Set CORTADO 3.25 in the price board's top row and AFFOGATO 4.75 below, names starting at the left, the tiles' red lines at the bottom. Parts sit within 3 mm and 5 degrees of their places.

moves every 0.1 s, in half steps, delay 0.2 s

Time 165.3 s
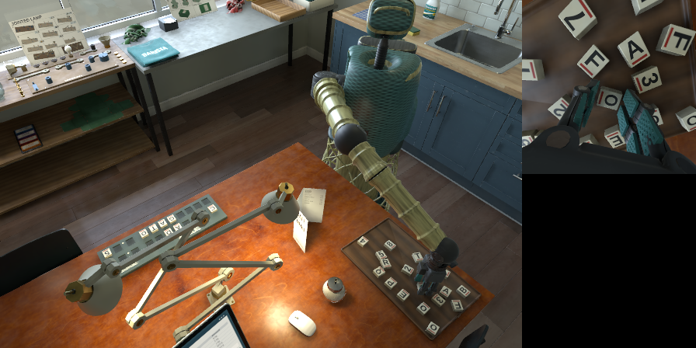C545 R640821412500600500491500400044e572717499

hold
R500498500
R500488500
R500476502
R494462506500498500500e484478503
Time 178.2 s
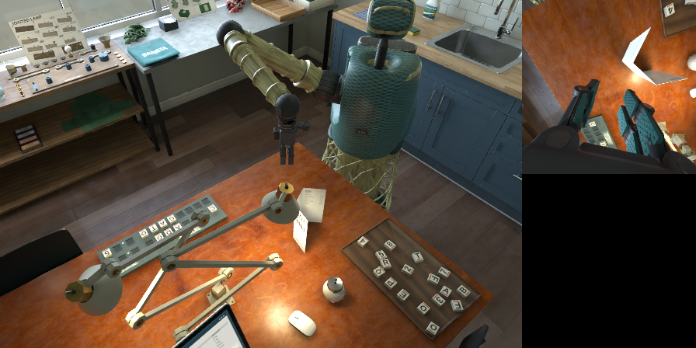C545 R515742508500600500500500400044e460668613

B500500512
B500500524
R504500496 B500500536
B500500548
R504500498 B500500557
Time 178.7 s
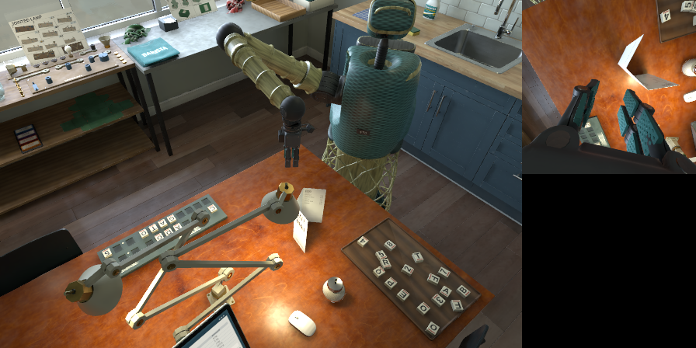C545 R524742501500600499506499400044e461668601

B500500564
R502500498 B500500570
B500500574
B500500575
B500500573
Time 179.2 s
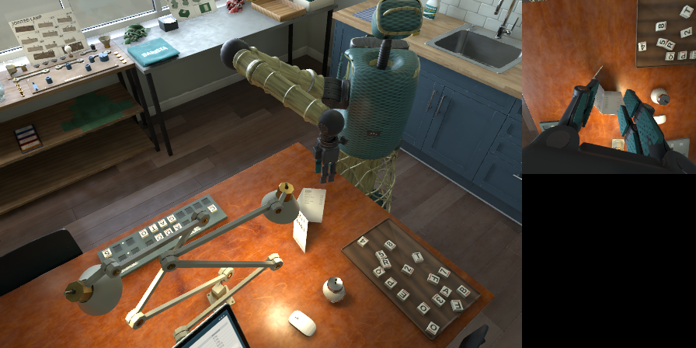C545 R557742479500600500531500405044e471668560

R502498502 B500500570
B500500564
B500500556
B500500546
R498500502 B500500536
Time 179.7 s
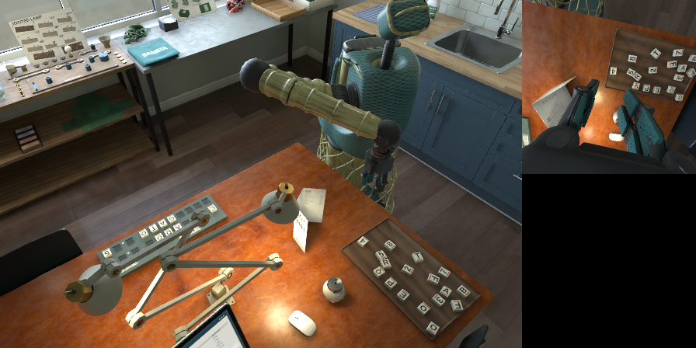C545 R596742467500600500554500416044e492668524

Re494508498 B500500524
B500500511
R496498502
hold
hold
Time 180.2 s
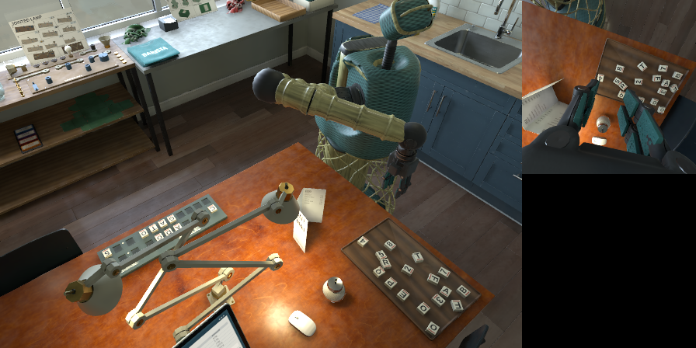C545 R608742465500600500561500421044e499669513

hold
hold
R502500500
hold
hold
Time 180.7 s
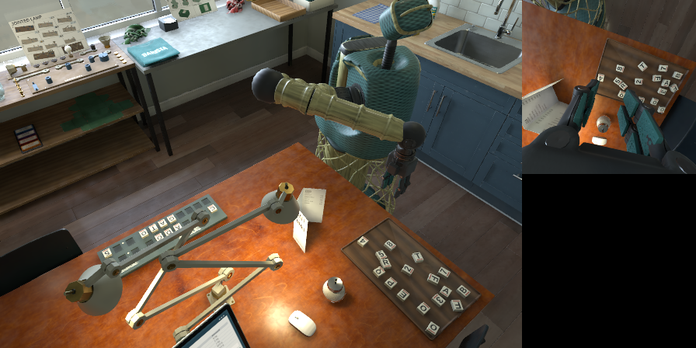C545 R608742465500600500561500420044e499669513

hold
R507510490
R515524479
R526538465
R532548454e540508458
R539562440e551514447
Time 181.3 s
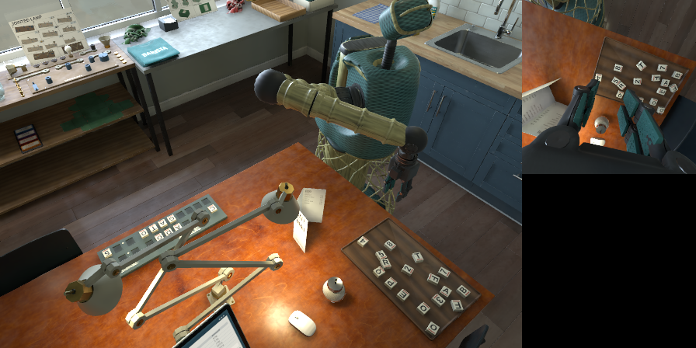C545 R611747460500600500561500421044e504668510

R546572430e561518439
R552576427e569522437
R552576425e571528438
R552574425e571532440
R550574424e571536444
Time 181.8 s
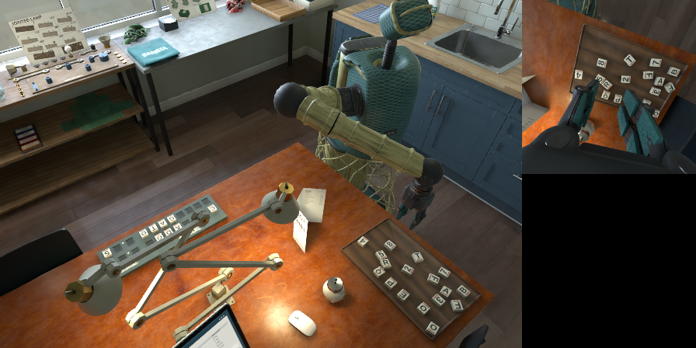C545 R623766441500600501561501420044e521674493

R552574425e571540446
R552574423e573544448
R552574423e575548450
R550574424e572554454
R550574424e572560456
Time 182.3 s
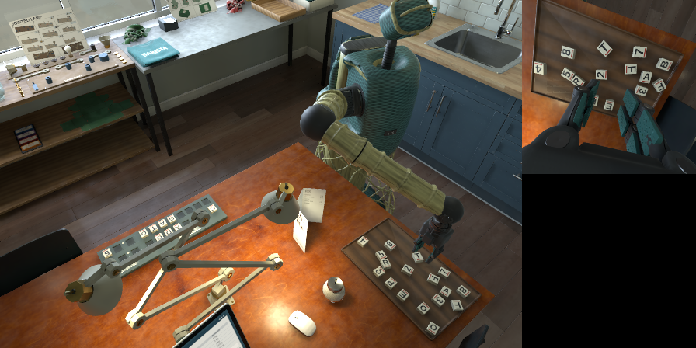C545 R638787420500600501560501420044e542686477

R550576428e572562460
R543572438e566558467
R533562452e551550477
R522548467e535538484
R513538479e523528489
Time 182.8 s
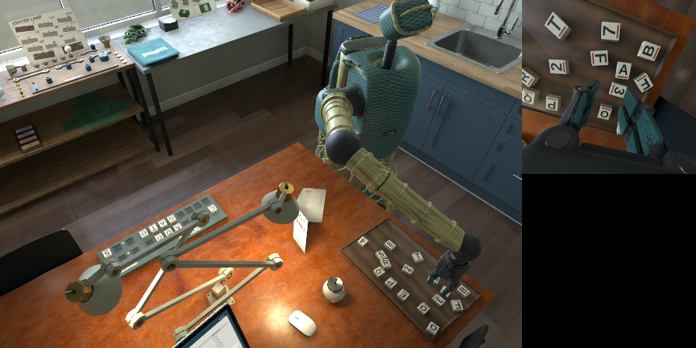C545 R650807402500600501560501420044e561702467

R507526488e510518495
R502516498
R502506500
R502504500
hold
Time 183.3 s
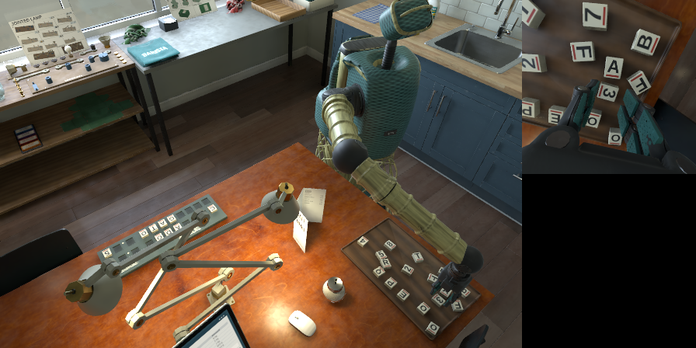C545 R652813399500600500560500420044e565707465

hold
hold
hold
hold
R498508504
R498518506500502500500
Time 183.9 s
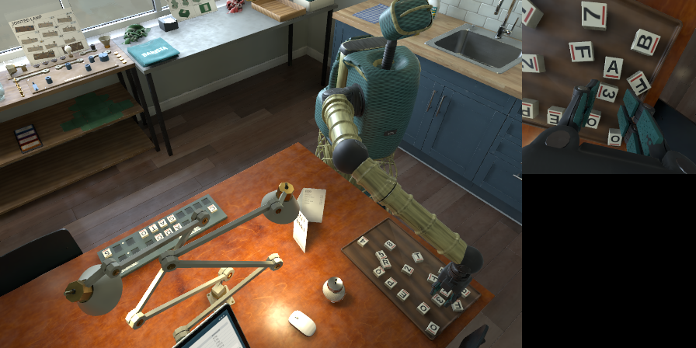C545 R652814399500600500560500420044e565707465

R500520504
R500518502
R500518500
R500516500
R500510500
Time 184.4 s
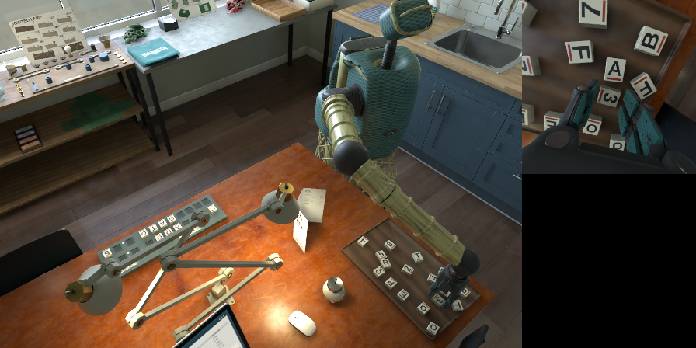C545 R651819400500600500560500420044e566709465

R500506500
Re498506498
hold
hold
hold
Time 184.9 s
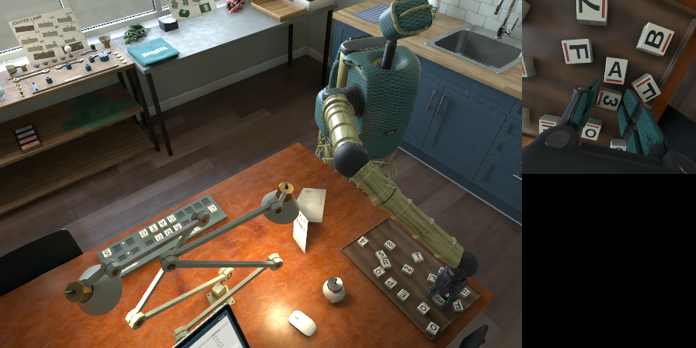C545 R651821400500600500560500420044e565710465

R500498502500500500478
hold
R500500500
hold
R502498500
R502492500
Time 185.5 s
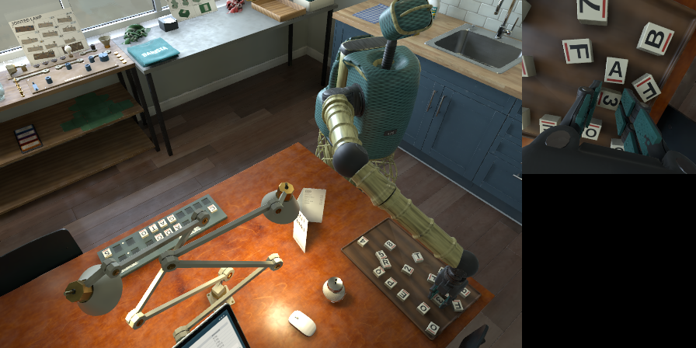C545 R651820400500600500560500420035e565710465

R500482500
R498468502
R492456506e484478507
R477450513500496502500e465472512
R461444518500494500500
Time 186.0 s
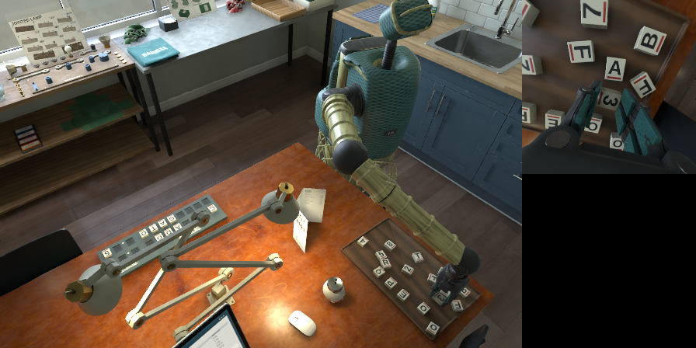C545 R651814400500600500560500420035e564706466

R447436523502492500500
R438432529502490500500e429458526
R434432531502488500500e422462530
R434434531502488502500e426462534
R440446529502490502500e434472531
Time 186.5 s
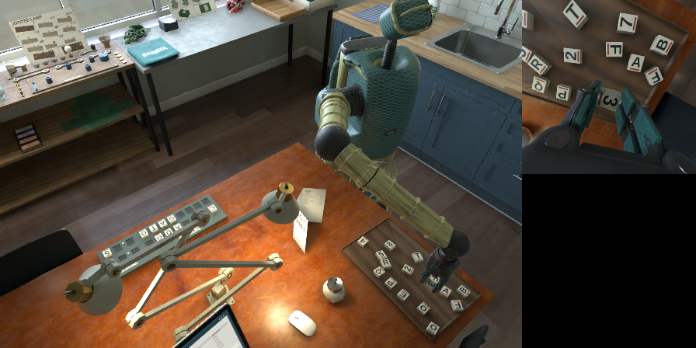C545 R636797407501600499567499425035e546695473

R449460525502490502500
R459472520502490500500
R469478514502490500500
R480484509
R490490505500496502500
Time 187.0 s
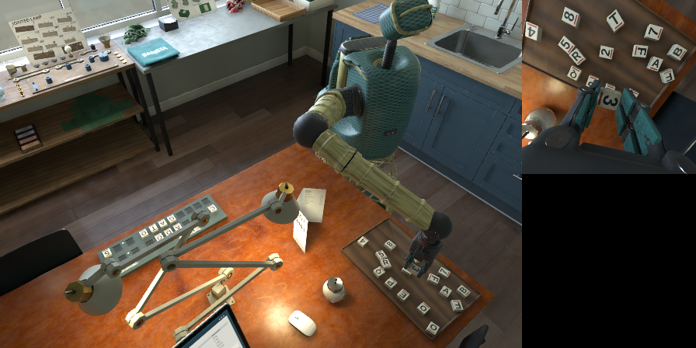C545 R623786413501600500574499432035e531689480

R496494504
R498496502
hold
R500500500
hold
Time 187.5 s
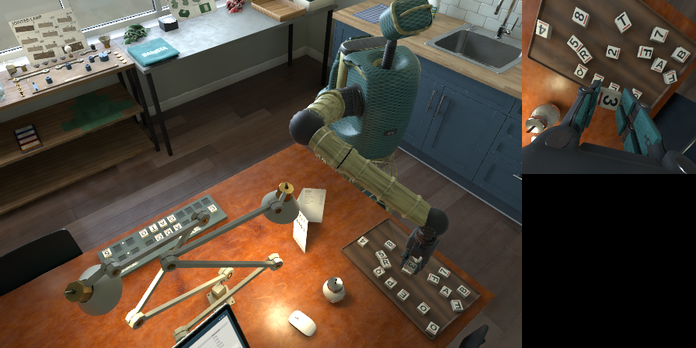C545 R621785414500600500575500434035e530688481

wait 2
B497500504
B491500510
B485500516
B479500522
B473499530
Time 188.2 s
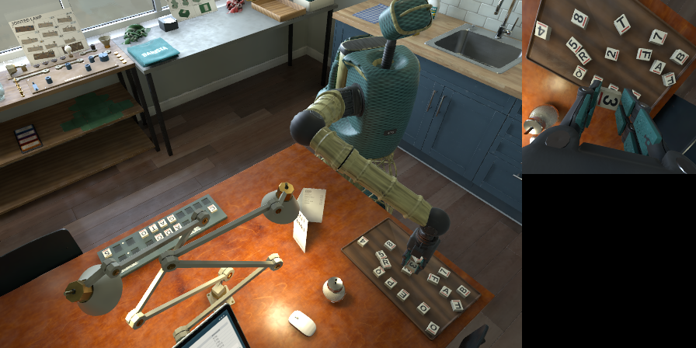C545 R624785416500600500576500435035e532688482

R502498502 B468499537
R504498502 B462499541
R502498502 B456498546
B451498552
B447497556
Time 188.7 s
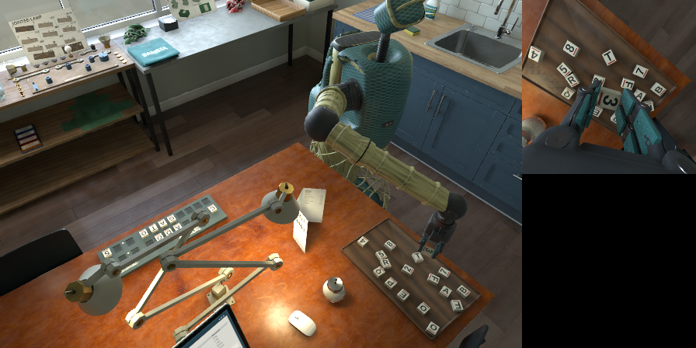C545 R646785435500600500584500446035e548688488

R502498502 B443497561
B440496564
B437496568
B434496569
B431495572
